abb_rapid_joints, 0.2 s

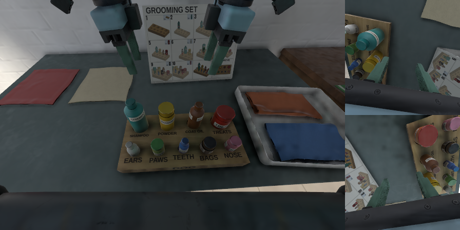R joints 154 28 -99 90 -61 90 -28, 523 -105 211, 0 10 -100, -100 1 0, 60. L joints 153 27 -98 90 -62 91 -28, 524 104 211, 0 -9 -100, 100 0 0, 60. Torso joints 295. Base. Head 0 54. Camera 220 0 386, 58 0 -81, 0 -100 0
T_ROB_R: MoveAbsJ [153.8,27.5,-99.5,89.8,-61.0,89.9,-28.3], vmax, fine, tool0;
T_ROB_R: g_MoveTo 59.7;
T_ROB_L: MoveAbsJ [152.7,27.4,-97.9,89.5,-62.2,91.1,-28.0], vmax, fine, tool0;
T_ROB_L: g_MoveTo 59.8;
Set_torso [295.3];
Set_base [0.0,0.0,0.0];
Set_head [0.0,54.5];

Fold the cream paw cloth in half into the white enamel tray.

T_ROB_L: MoveAbsJ [152.8,27.4,-97.9,89.6,-62.2,91.1,-28.0], vmax, fine, tool0;
Set_base [5.5,35.4,0.4];
